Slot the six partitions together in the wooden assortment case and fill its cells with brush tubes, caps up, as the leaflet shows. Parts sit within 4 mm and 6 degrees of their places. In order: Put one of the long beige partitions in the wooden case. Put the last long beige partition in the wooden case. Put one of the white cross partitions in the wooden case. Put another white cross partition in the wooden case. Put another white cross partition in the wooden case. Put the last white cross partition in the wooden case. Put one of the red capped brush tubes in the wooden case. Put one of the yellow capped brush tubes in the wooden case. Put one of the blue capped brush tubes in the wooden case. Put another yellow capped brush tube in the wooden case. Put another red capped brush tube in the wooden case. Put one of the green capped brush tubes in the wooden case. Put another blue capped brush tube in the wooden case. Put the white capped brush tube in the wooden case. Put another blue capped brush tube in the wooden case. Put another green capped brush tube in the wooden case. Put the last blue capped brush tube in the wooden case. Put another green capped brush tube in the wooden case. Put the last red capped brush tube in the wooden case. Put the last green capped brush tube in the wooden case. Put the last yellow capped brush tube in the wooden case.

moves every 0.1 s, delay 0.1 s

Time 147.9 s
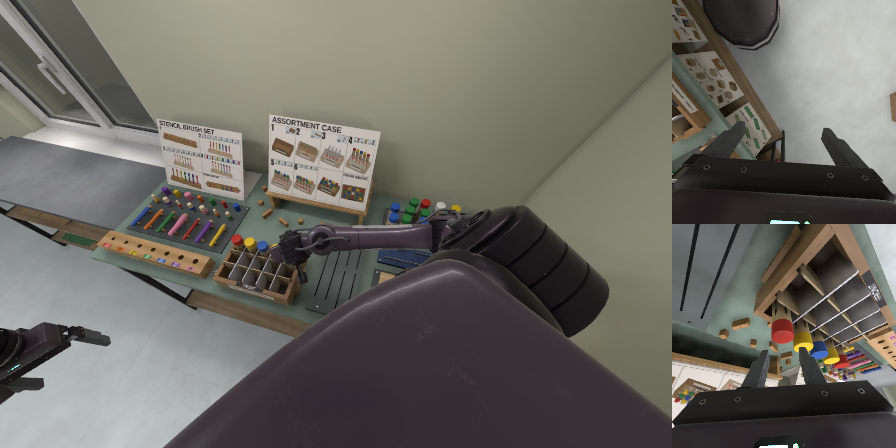C554 R460663345471582549414499450042e565608313 L362645260500600500425500434110e381548194 E459554

R515451510e490528460
R522455516e477533449
R530463521500502500500
R538473525500505499500
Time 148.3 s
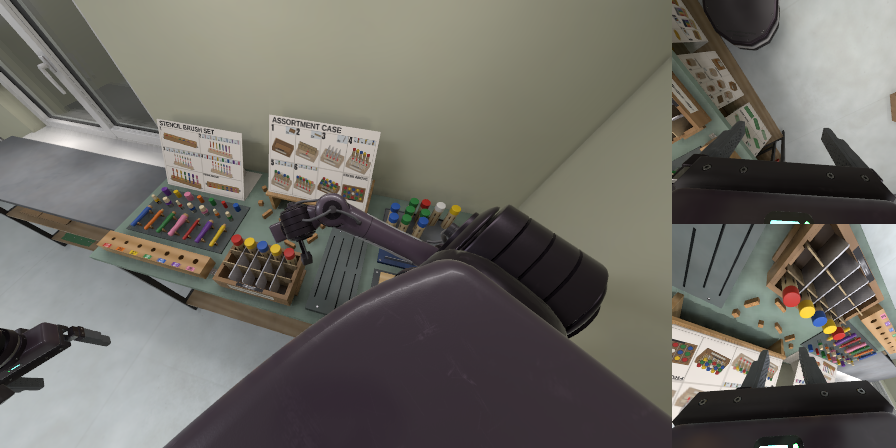C554 R466644350471582549414499450042e561617298 L362645260500600500425500434110e381548194 E459554

R543484528500508499500
R546492530500511499500
R548497531500513499500
R548499530500514500500
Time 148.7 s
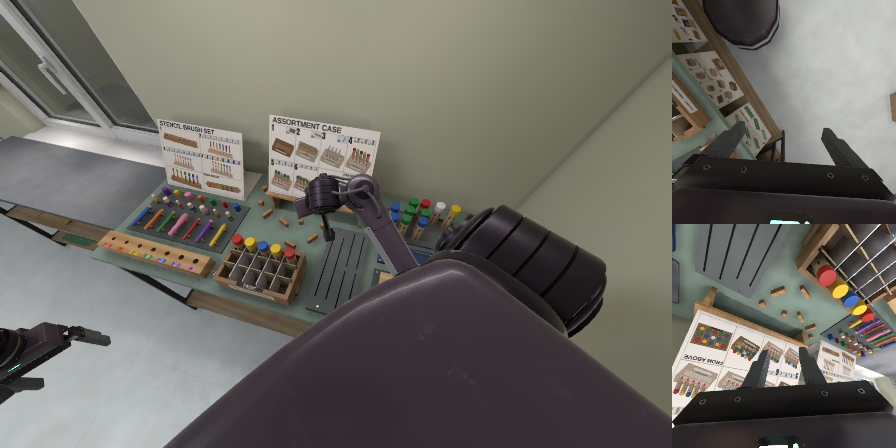C554 R486636364478583552408500462042e549625281 L362645261500600500425500434110e381548195 E459554

R549499528500514500500
R550499526500514500500e504499507
R550499523500514500500e507498509
R551499521500513500500e509498508
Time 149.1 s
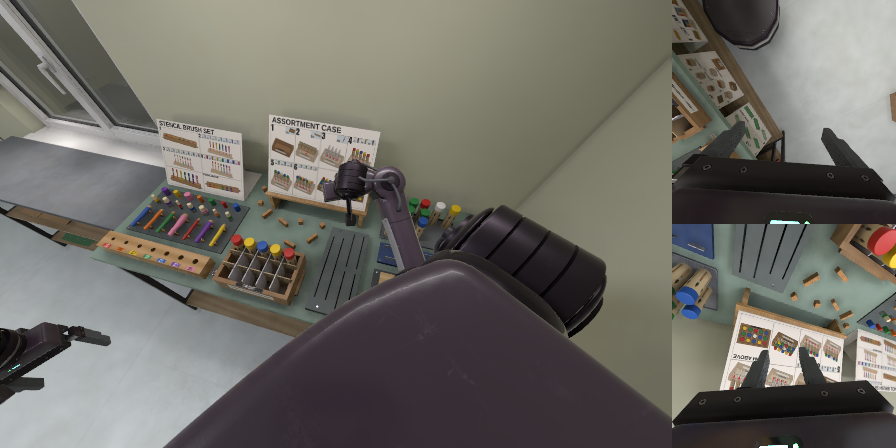C554 R505636375488583555402499479042e549625281 L362645260500600500425500434110e381548194 E459554

R552499519500513500500e510498507
R553499518500513499500e511498507
R553499516500514499500e513497507
R553499514500514500500e515497507
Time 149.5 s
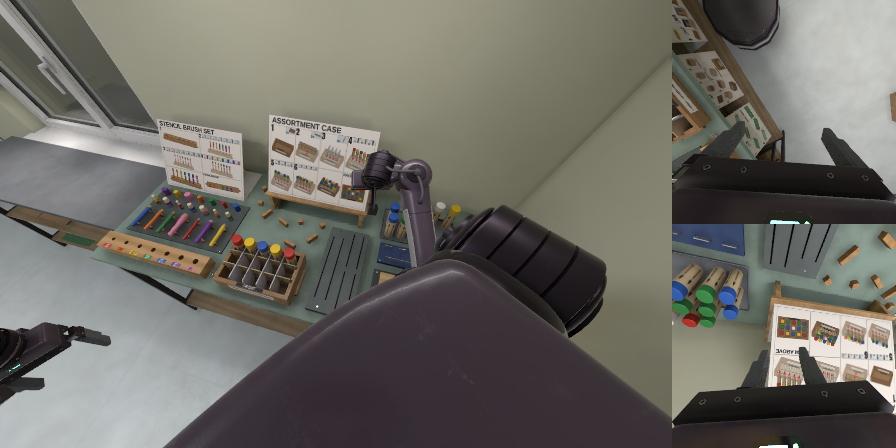C554 R527636384499583556400500499042e552624283 L362645260500600500425500434110e381548194 E459554

R554500512501513500500e519496506
R554502510501512500500e524494505
R552509509500510500500e534490501
R549517508500507499500e544485495
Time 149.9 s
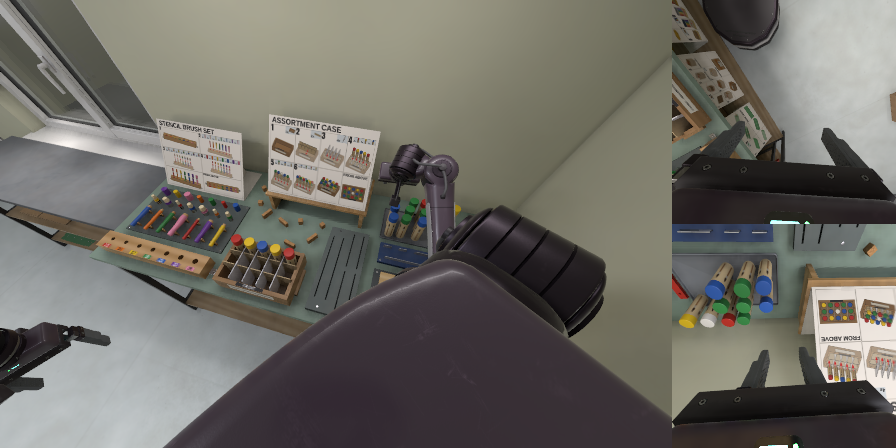C554 R551637390510583555402499519042e559622285 L362645260500600500425500434110e381548194 E459554

R542528507
R533537506500501500500
R523544504
R515547501
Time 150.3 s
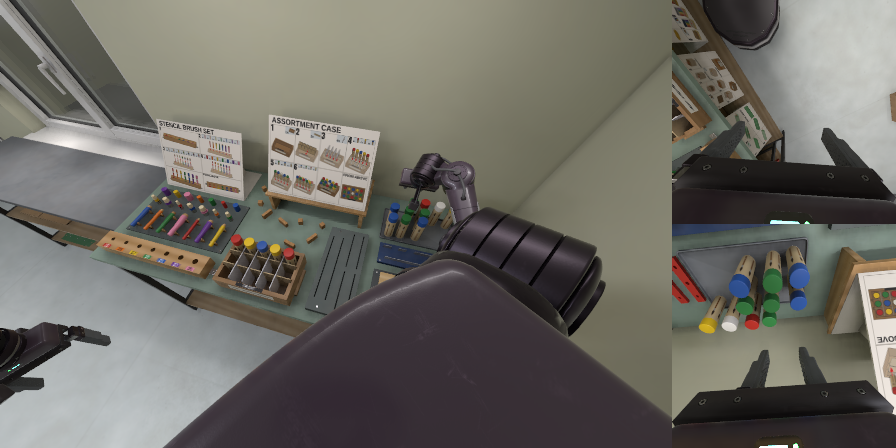C554 R569649394515583554403500526042e577615281 L361645260500600500425500434110e380548194 E459554

R508543499
R503535498
R501523498
R500512498
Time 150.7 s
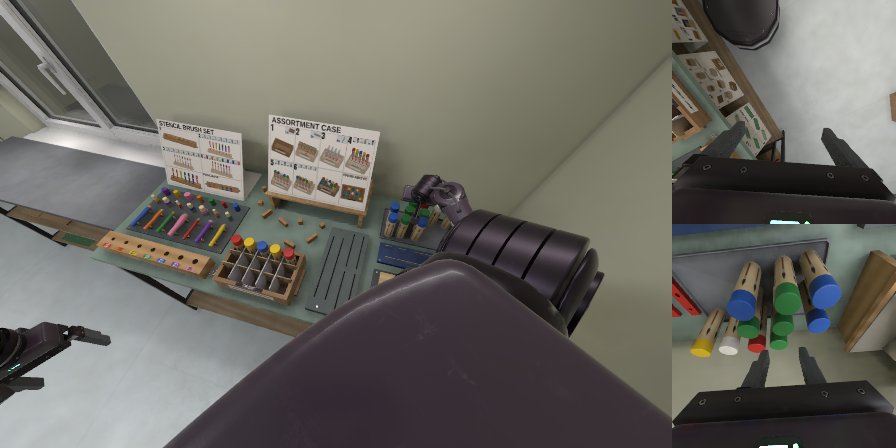C554 R574669395515583554403500526042e585611279 L361645261500600500425500434110e381548194 E459554

R499504498
R499501498
hold
hold
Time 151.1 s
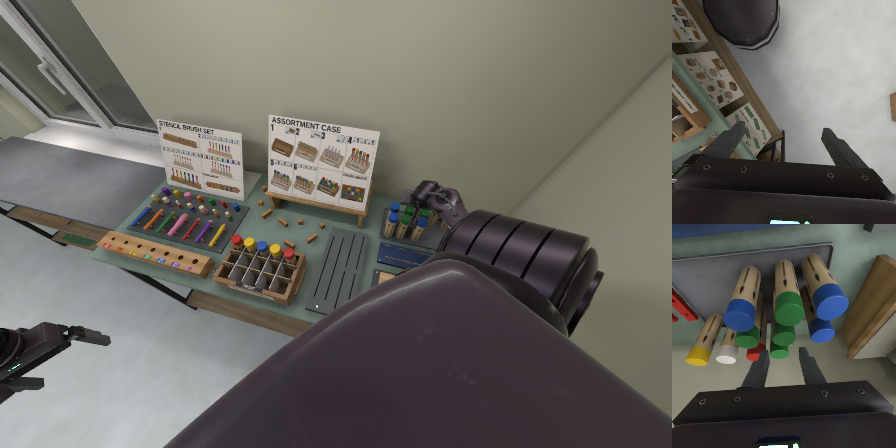C554 R574671395515583554403500526042e585611279 L361645260500600500425500434110e381548194 E459554

hold
hold
R499499499
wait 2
R500499498
hold
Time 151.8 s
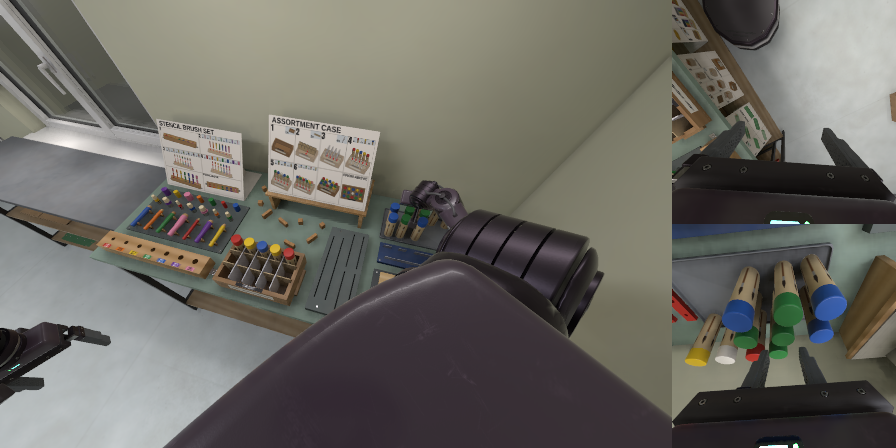C554 R573671395515583554403500526042e585611279 L361645260500600500425500434110e381548194 E459554

R501500499
R501505499
R500510499501500500500
R500515499
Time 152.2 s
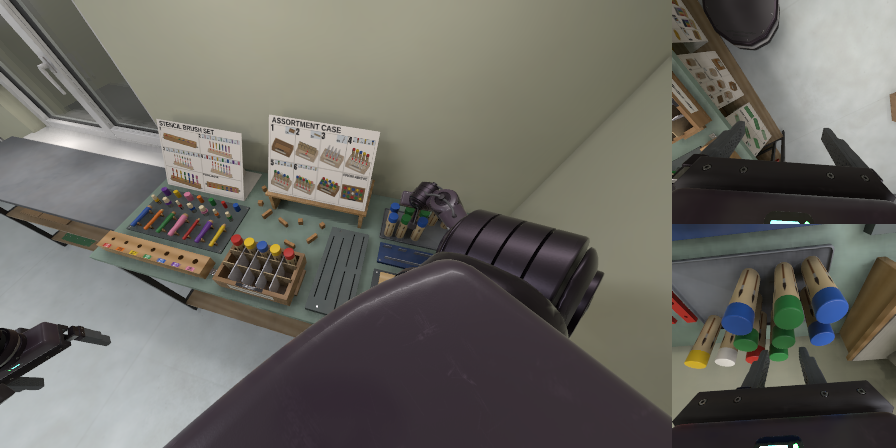C554 R573673395515583555403500526042e585611279 L361645261500600500425500434110e381548194 E459554

R500517499
R500513499
R500507499
R500502499
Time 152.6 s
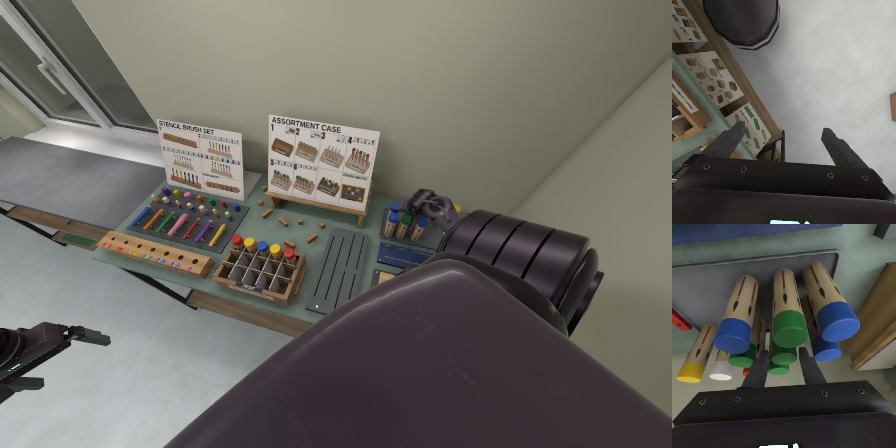C554 R573679395515582555403500526042e584611280 L361645260500600500425500434110e381548194 E459554

hold
hold
R500499499500500500489
hold
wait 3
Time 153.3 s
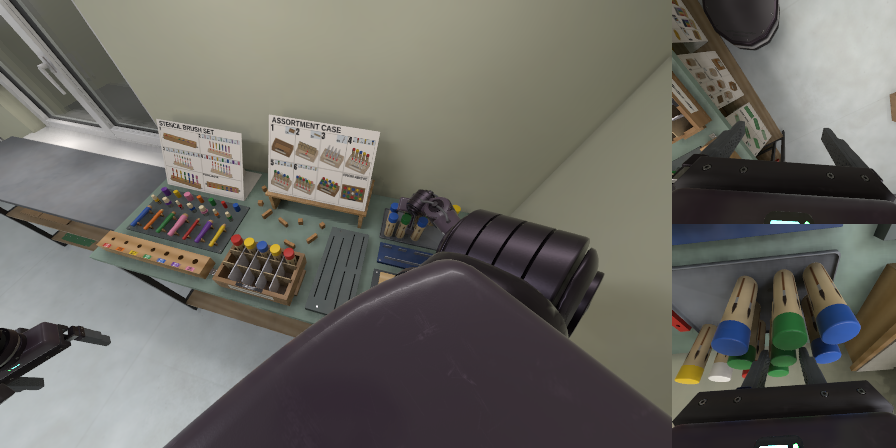C554 R573680395515582555403500526035e584611280 L361645260500600500425500434110e381548194 E459554

hold
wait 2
R501491499e503497501
R501480499
R500467499
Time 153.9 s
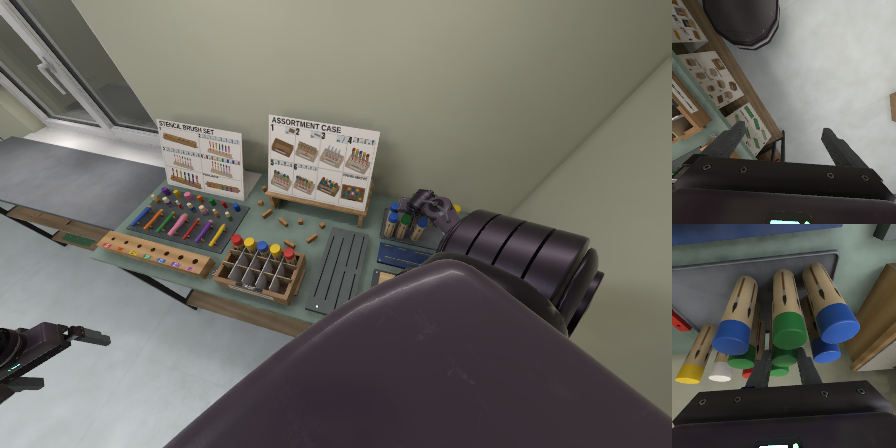C554 R574677395515582555403500526035e585610279 L361645260500600500425500434110e381548194 E459554

R500457498
R500449499
R499448499
R494454498e484509510
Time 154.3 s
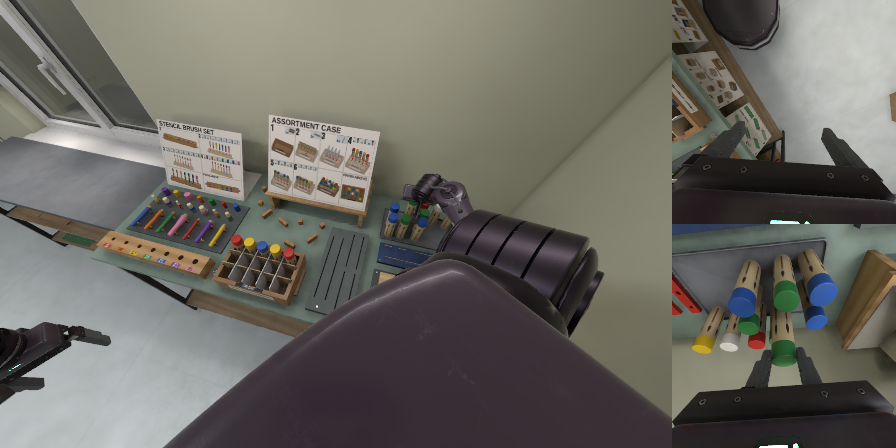C554 R573661395514582555403500526035e583612278 L361645261500600500425500434110e380548194 E459554

R485463496e481510512
R470474493500499500500
R456485490
R448493489500497500500
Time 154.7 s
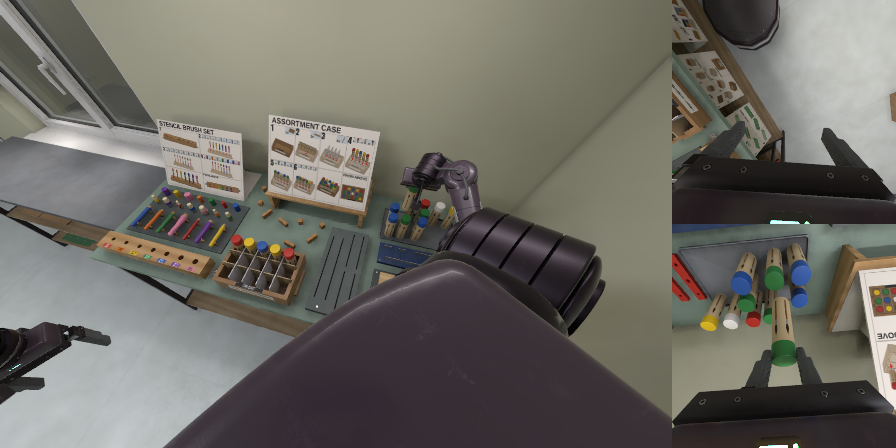C554 R563644393514582555403500525035e573618282 L361645260500600500425500434110e380548194 E459554

R446497488500494500500
R446499487500493500500
R447499487500492501500
R447499487500491501500
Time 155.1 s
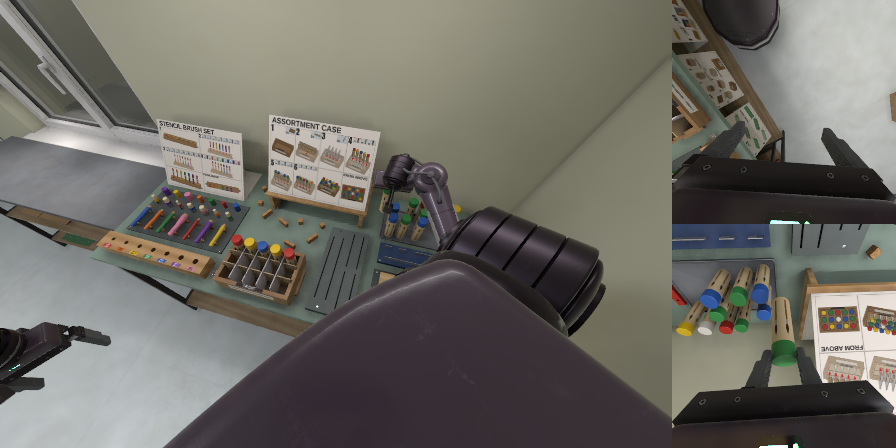C554 R540643388510582556401501517035e570619282 L362645260500600500425500434110e381548194 E459554

R447500486500491500500
R447499486500491500500
R448500486500491501500
R448500486500491501500
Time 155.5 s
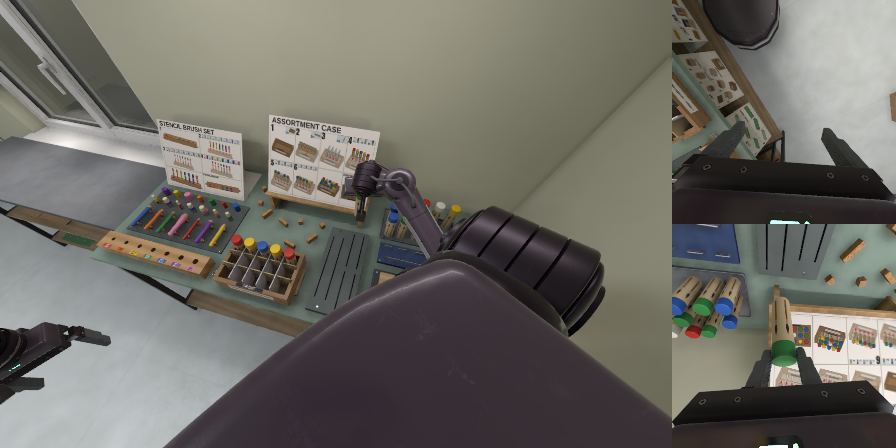C554 R518643382503582556400501505035e568619285 L362645260500600500425500434110e381548194 E459554

R448499485500491500500
R448499485500491500500
R448500484500491501500
R448500484500491501500
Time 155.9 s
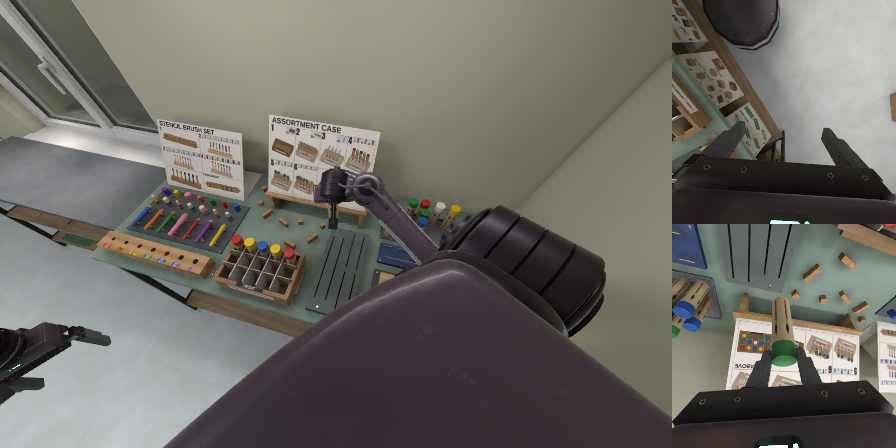C554 R495643376496582556400501491035e565618293 L362645260500600500425500434110e381548194 E459554

R448499484500491501500
R448499483500491501500
R448499482500491500500
R448499483500491500500e468494523
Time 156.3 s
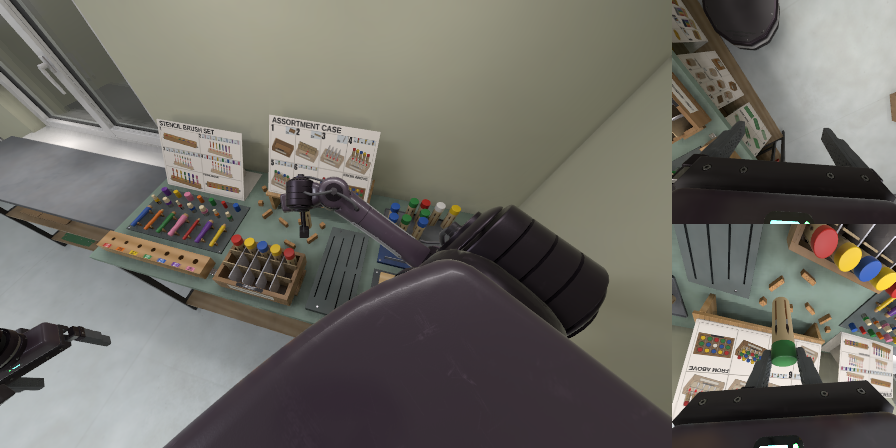C554 R471643369488582555402500478035e556617302 L362645260500600500425500434110e381548194 E459554

R449500482500491501500e467493521
R449500482500491501500
R449500481500491501500
R449499481500491501500
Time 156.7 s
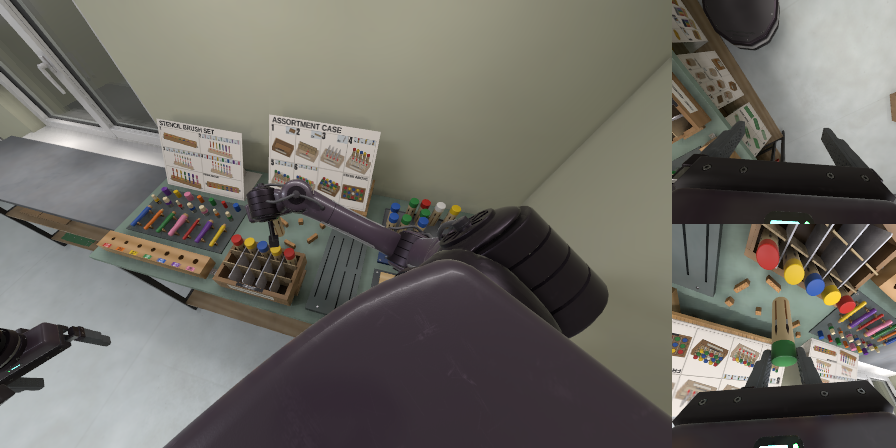C554 R448644361481582553406501465035e542614310 L362645260500600500425500434110e381548194 E459554

R450499481500491500500
R450499481500492500500
R452499481499494501500
R459499483499496501500
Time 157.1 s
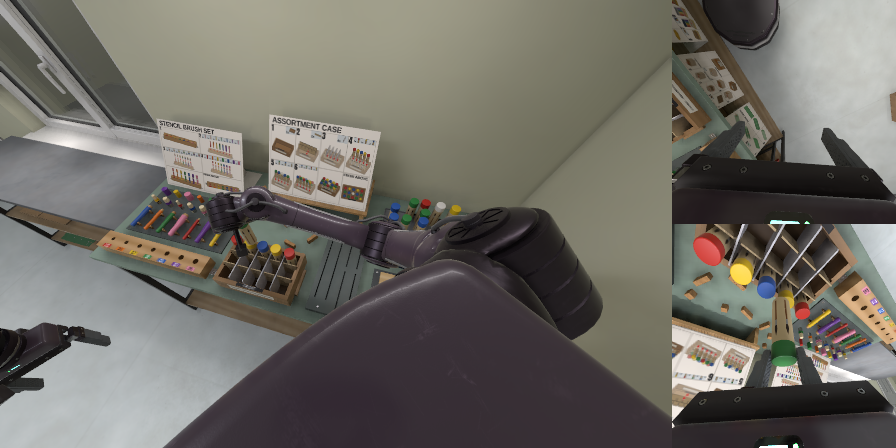C554 R425644353474582551412501453035e526610314 L362645260500600500425500434110e381548194 E459554

R468499486
R480499491
R490499496
R497499498
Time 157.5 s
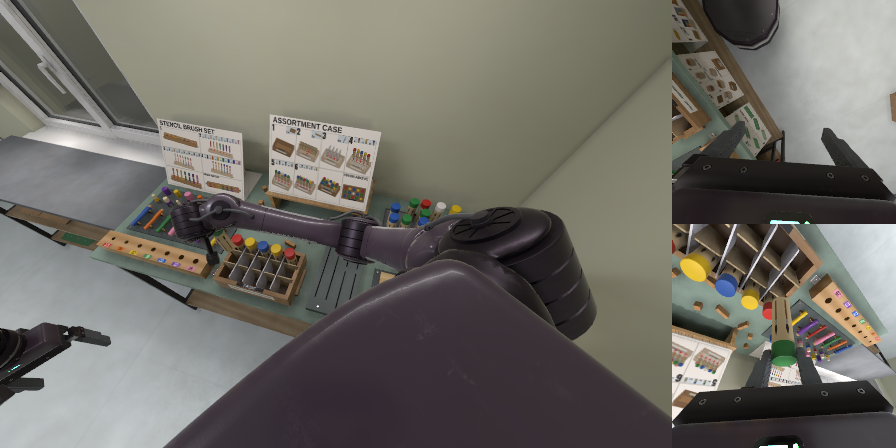C554 R410644347472583549413500450035e514606314 L362645260500600500425500434110e382548194 E459554

hold
hold
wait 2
R502499500
R504499500
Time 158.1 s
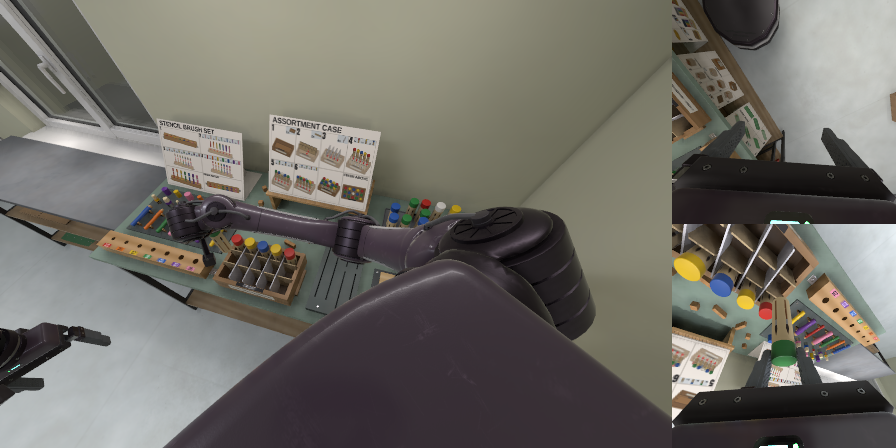C554 R408644346472583549413500450035e513605314 L362645260500600500425500434110e382548194 E459554

hold
hold
hold
hold
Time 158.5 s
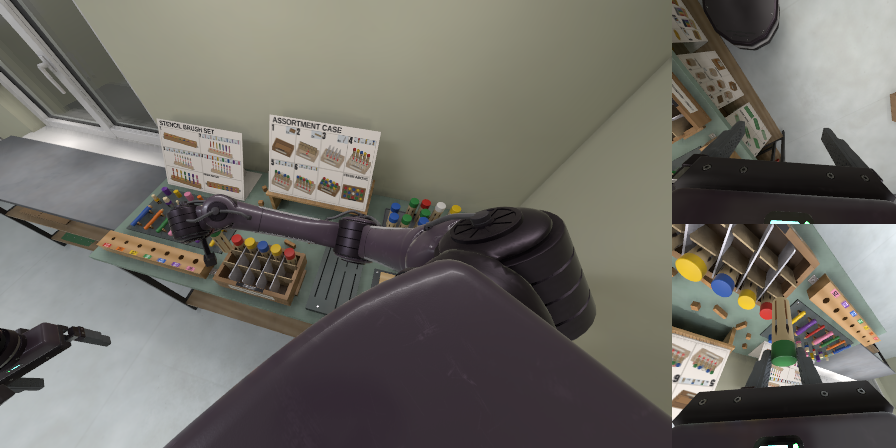C554 R409644346472583549413500450035e513606314 L362645260500600500425500434110e382548194 E459554

R502507500
R502516500
R502529500501499500500
R501539500
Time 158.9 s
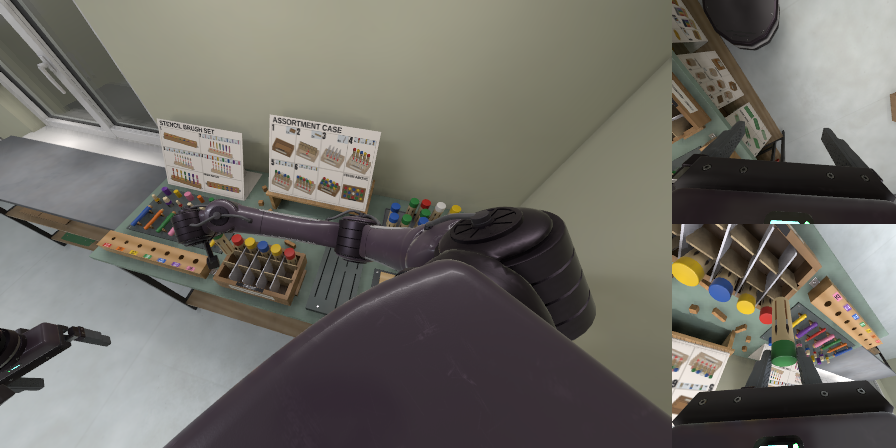C554 R409649347472582549413500450035e514605314 L362645260500600500425500434110e382548194 E459554

R502547500e495496502
R502548500e492496499
R502542499e490498496
R501532498
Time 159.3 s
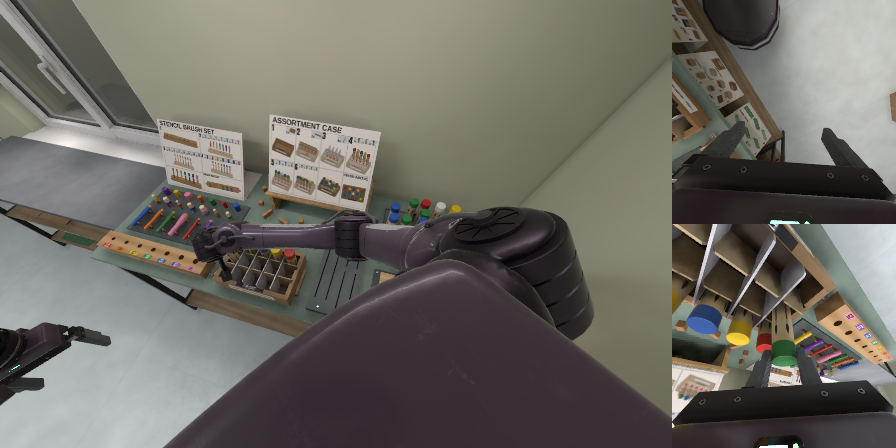C554 R409672347472582550413501450035e512604314 L362645260500600500425500434110e382548194 E459554

R501520499
R502510500
R502504499
hold
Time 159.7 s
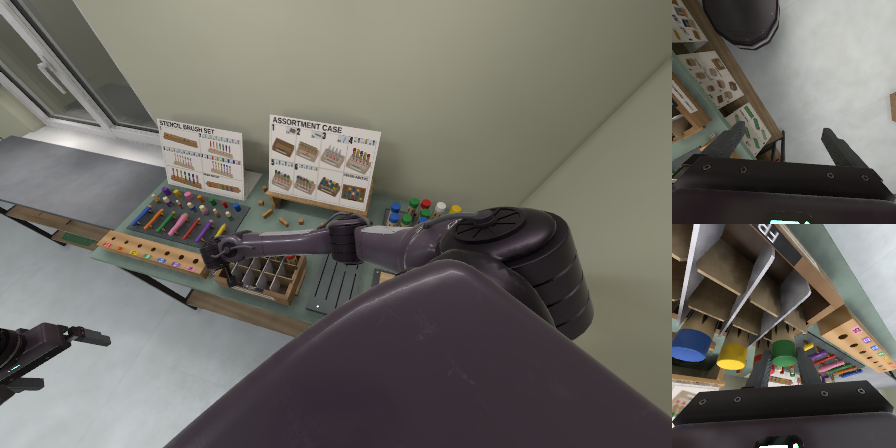C554 R409678347472582550414500450035e510604313 L362645260500600500425500434110e382548194 E459554

hold
R502500500499500500500
hold
R502500499500500500510
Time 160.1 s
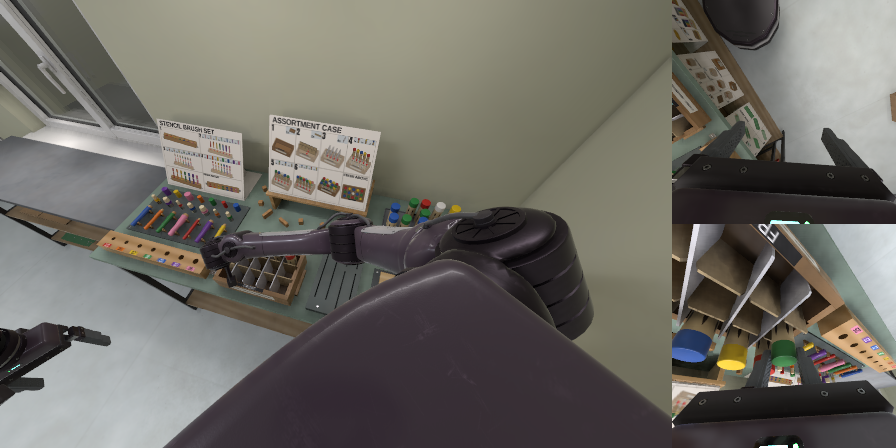C554 R409678347471582549414500450035e510604313 L362645260500600500425500434110e382548194 E459554

R502500499500500500507
hold
hold
hold
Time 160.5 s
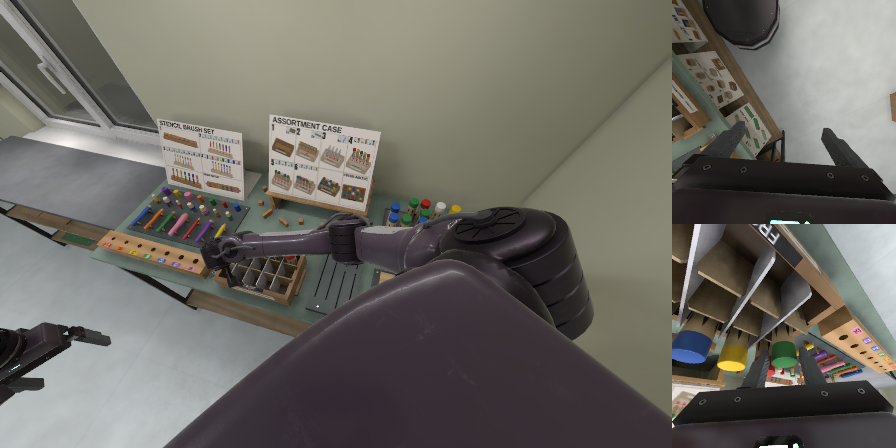C554 R409679347472582549414500450042e510605313 L362645260500600500425500434110e382548194 E459554

hold
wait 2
R502490500
R502480500
R503467500
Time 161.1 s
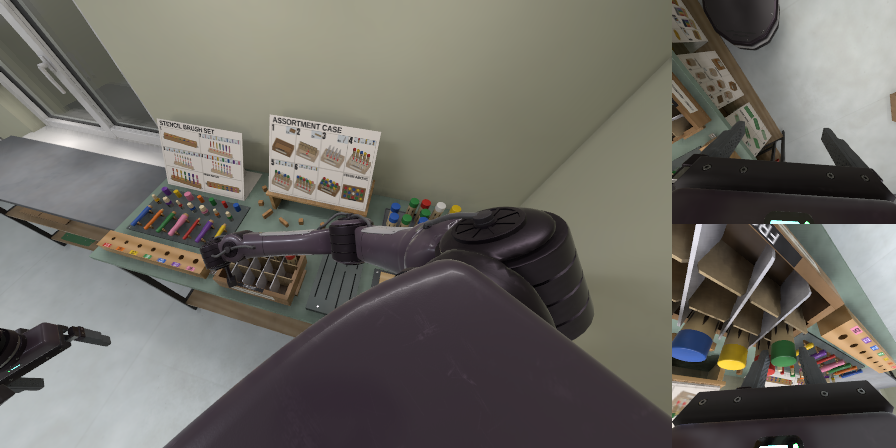C554 R409677347471582549414500450042e511605313 L362645260500600500425500434110e382548194 E459554

R506456500
R513450502
R523452505
R534459509
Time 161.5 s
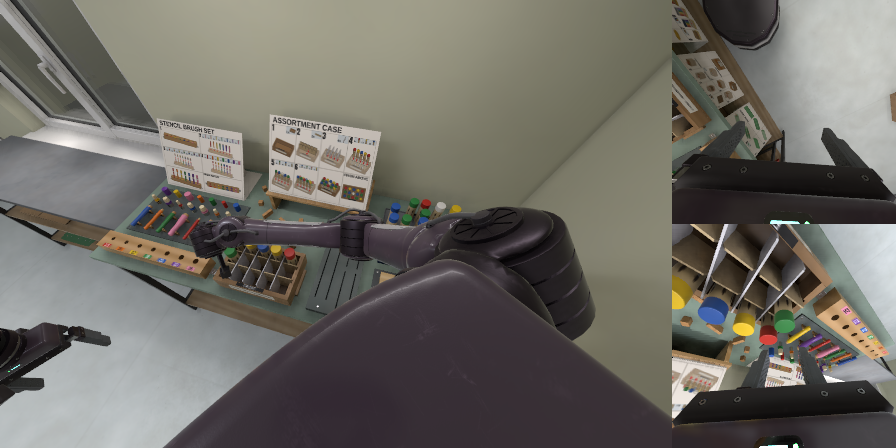C554 R411659347471582549414500450042e517606316 L362645260500600500425500434110e382548194 E459554

R543467511500501500500
R550478513500503500500e532512494
R554487514500504499500
R556494515500506499500
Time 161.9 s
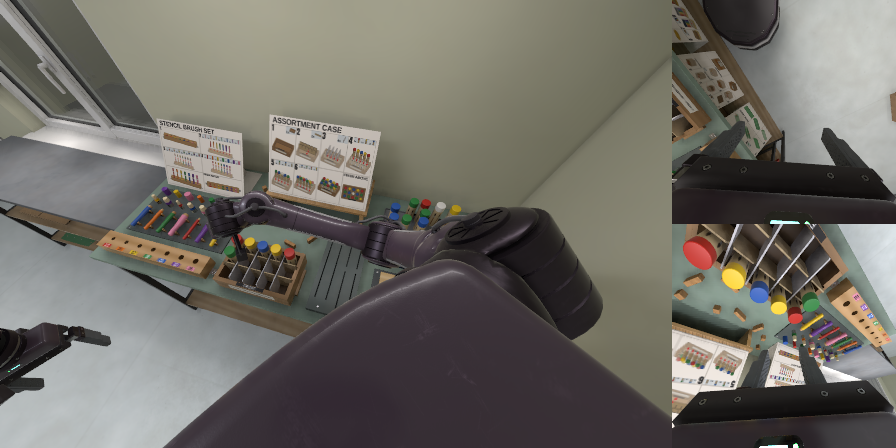C554 R431644352472582550412500452042e535613312 L362645260500600500425500434110e381548194 E459554

R557499515500507500500
R556500515500507500500
R556500515499508499500
R556501515499508499500
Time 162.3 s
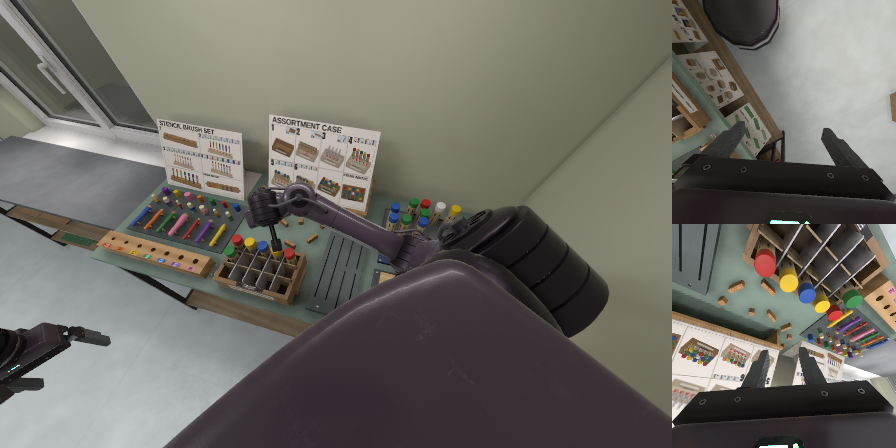C554 R455643359477582552408500460042e551617304 L362645260500600500425500434110e381548194 E459554

R556501516500507500500
R556500517500508500500e526501484
R556500517500508499500e520500484
R555500518500507499500e517501483
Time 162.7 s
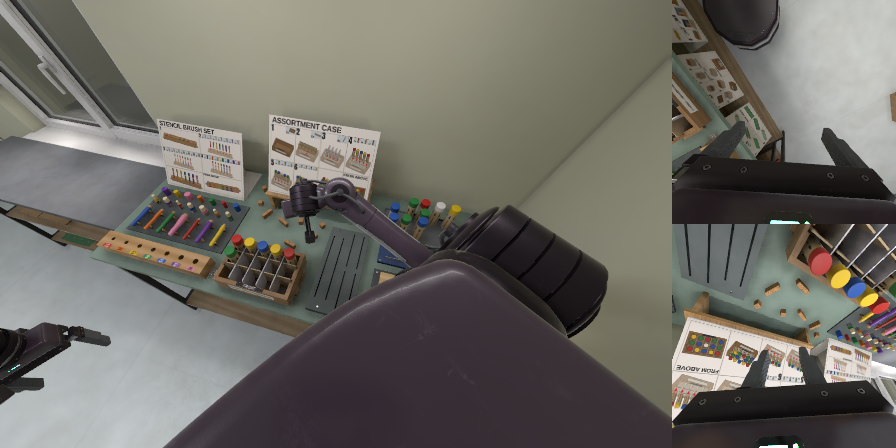C554 R479643367483582554404499471042e562618295 L362645260500600500425500434110e381548194 E459554

R554501518500507500500e514502482
R554500518500508500500e510501484
R554500518500508500500e508500488
R553499519500508500500e507499492
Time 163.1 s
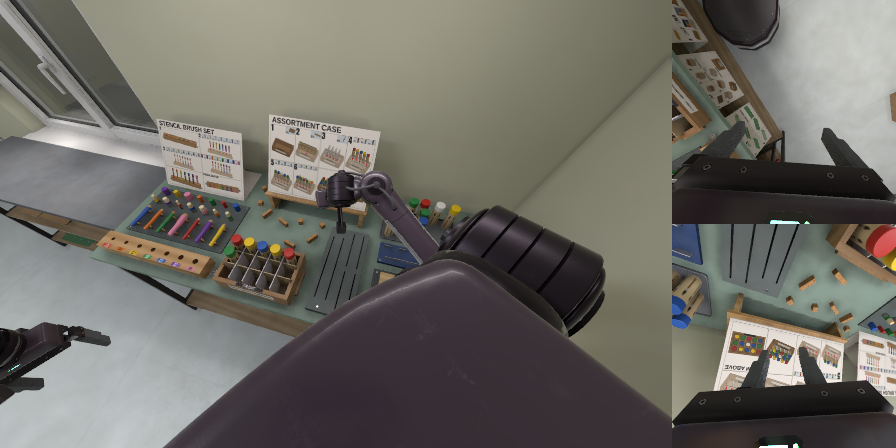C554 R500643374489583555402500481042e567619288 L362645260500600500425500434110e381548194 E459554

R553499520500508499500
R553500521500507499500
R553500521500507500500
R553502521500506500500
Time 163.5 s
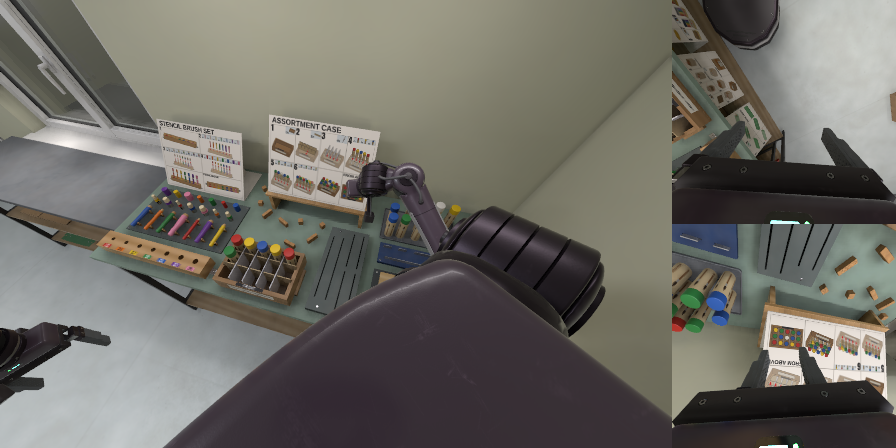C554 R523643384495583556400500492042e570618285 L362645260500600500425500434110e381548194 E459554

R551506520500505500500e520489505
R549514519500504500500
R546522518
R538532515
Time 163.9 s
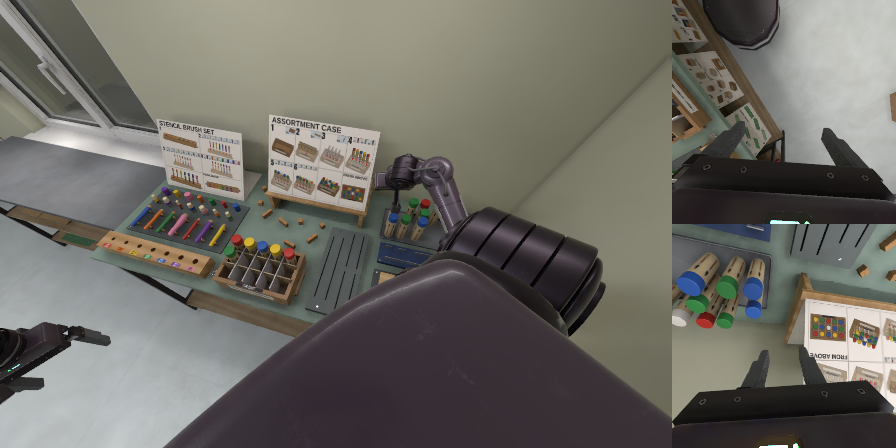C554 R546647393499583556400499499042e577614285 L362645260500600500425500434110e381548194 E459554

R529540511
R518541506
R509536502
R503524500
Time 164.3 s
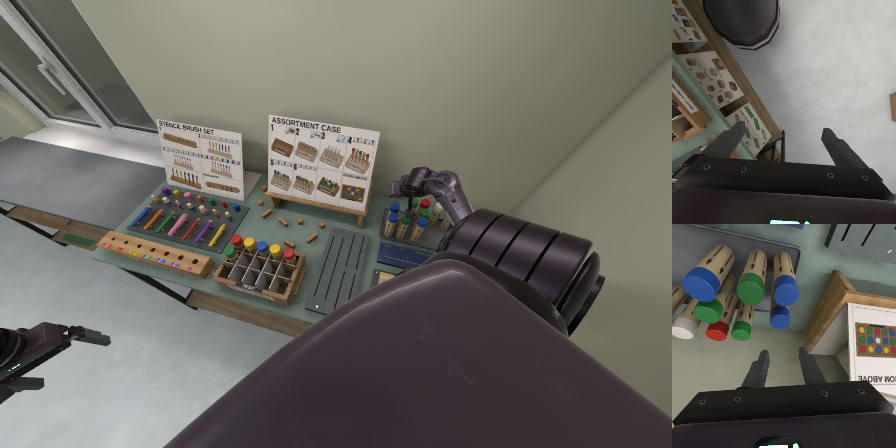C554 R559663399499583556400499500042e584610285 L361645260500600500425500434110e380548194 E459554

R500513498
R499505498
hold
hold
